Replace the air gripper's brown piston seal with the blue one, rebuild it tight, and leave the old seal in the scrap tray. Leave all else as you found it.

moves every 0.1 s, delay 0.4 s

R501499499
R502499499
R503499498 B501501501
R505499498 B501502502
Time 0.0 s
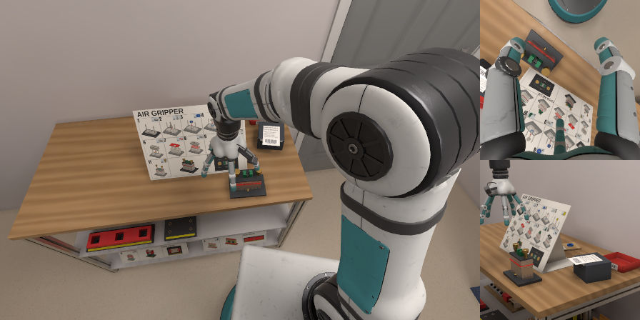C556 R486660355500600500401500516158t500410647i585472647m553573647r447573647l415472647e528538283

R506499498500501500500 B501504503
R508499498 B502505504
R509499497500501500500 B503505505
R512499497500501500500 B503506506
R514499497500502500500 B503508507
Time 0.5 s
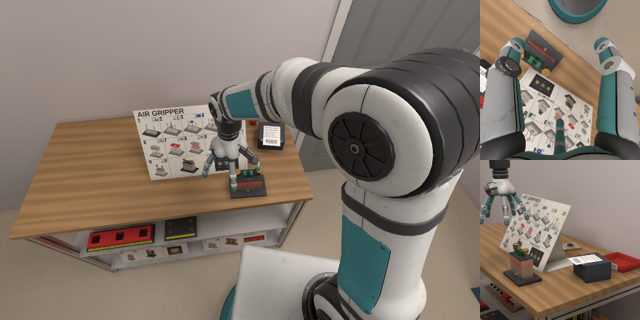C556 R487660355500600500401500516158t500410647i585472647m553573647r447573647l415472647e529538283

R515499496 B504509508
R515499496500502500500 B505509508
R518499496 B505510509
R520499495500502500500 B505511510
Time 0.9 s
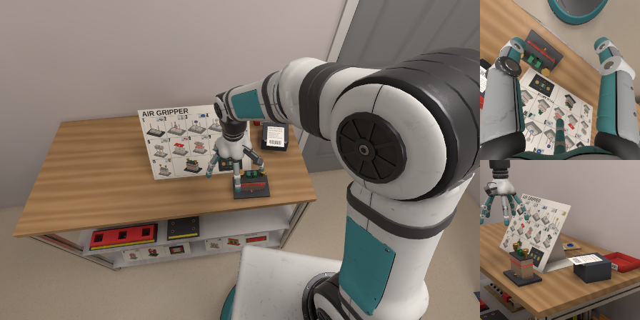C556 R491660354500600500402500518158t500410647i585472647m553573647r447573647l415472647e530537281

R520499494500502500500 B505512511
R520499494501502500500 B506513512
R522500494500503500500 B506513512
R523499494500503500500 B506514512
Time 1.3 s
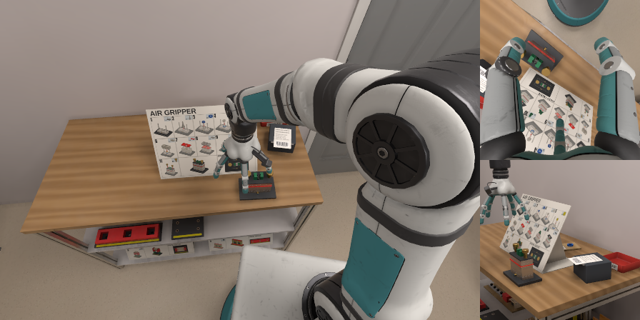C556 R497660353500600500402500521158t500410647i585472647m553573647r447573647l415472647e533536279

R524499493500503499500 B507514513
R524499492500502499500 B507515513
R525499493500502500500 B507515514
R525499492500503500500 B507516514
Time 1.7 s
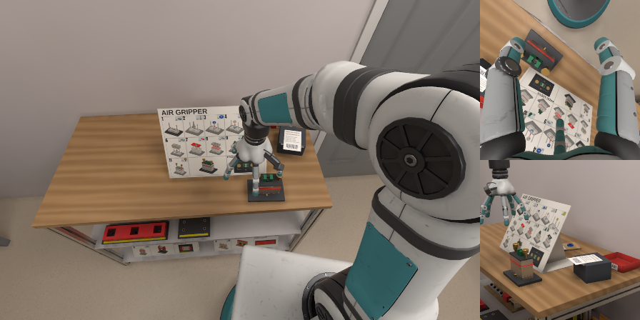C556 R507660350499600500403500525158t500410647i585472647m553573647r447573647l415472647e537534275

R525499492500503500500 B507516514
R526500491500503500500 B507516514
R526499491500503499500 B507515514
R525499490500503499500 B507515514
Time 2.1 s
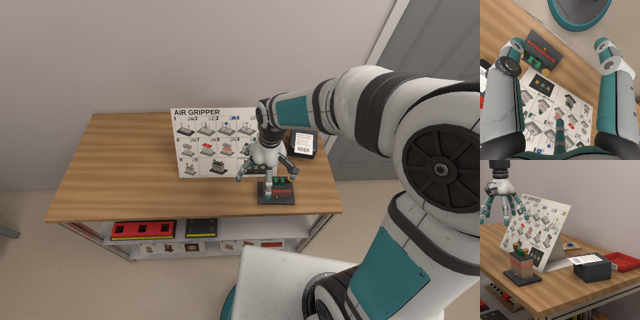C556 R517660348500600500404500528158t500410647i585472647m553573647r447573647l415472647e540533271

R525499490500503500500 B507515514
R524499490500503500500 B507516514
R524499491 B507516514
R523499491500502499500 B507515514
